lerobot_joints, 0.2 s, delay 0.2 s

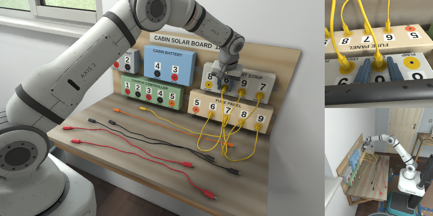R joints 19 46 67 16 47 -37, 782 -209 208, 41 6 -91, -15 99 0, 34. Torso joints 543. Camera -70 -435 547, 75 47 -48, 55 -83 6
{"j1.pos": 19.5, "j2.pos": 45.5, "j3.pos": 66.9, "j4.pos": 15.6, "j5.pos": 46.6, "j6.pos": -36.5, "grip.pos": 31, "t1.pos": 543.1}

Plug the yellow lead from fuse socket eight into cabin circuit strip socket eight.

{"j1.pos": 20.2, "j2.pos": 43.2, "j3.pos": 68.6, "j4.pos": 20.0, "j5.pos": 48.7, "j6.pos": -45.9, "grip.pos": 31, "t1.pos": 543.1}
